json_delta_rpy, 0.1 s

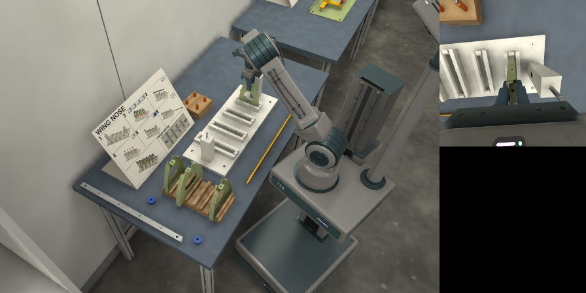R -91 -506 139, 1 -1 -100, -95 -32 0, 15. Base. Camera 829 341 1255, -41 -47 -78, -75 66 0

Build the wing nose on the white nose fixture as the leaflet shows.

{"arm": {"grip": 0.28}}
